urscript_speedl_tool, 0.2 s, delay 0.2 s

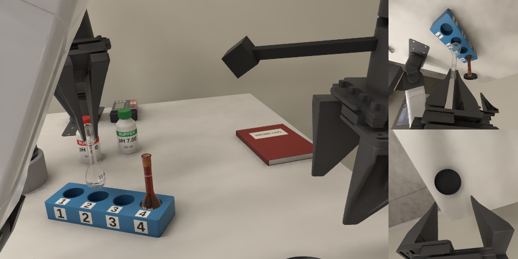R 117 175 297, -4 100 3, -3 -3 100, 75. L -145 171 453, 23 86 -45, 91 -2 42, 11. Camera 1114, -2 36 93, 100 5 0

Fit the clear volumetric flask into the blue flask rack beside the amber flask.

speedl(in_tool([0.000, 0.000, 0.000, 0.00, 0.00, 0.00]), a=5) # right
rq_move(0) # right
speedl(in_tool([0.014, -0.003, 0.044, 0.00, -0.03, 0.00]), a=5) # left
rq_move(226) # left
